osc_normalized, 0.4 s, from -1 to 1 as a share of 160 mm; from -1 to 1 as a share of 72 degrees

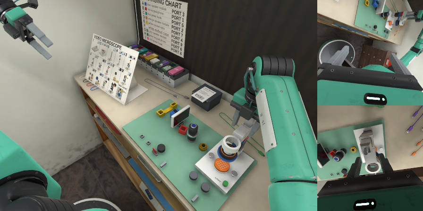R 568 -510 221, 1 0 -100, -33 -95 0, 48. L 405 145 407, 13 -64 -76, -17 -77 62, 110. Camera 132 -470 651, 62 40 -68, 52 -85 -3

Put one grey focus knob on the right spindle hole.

[-0.473, 0.100, -0.102, 0.028, -0.074, 0.081, 0.20, -0.001, 0.001, 0.000, 0.000, 0.000, 0.000, -1.00]
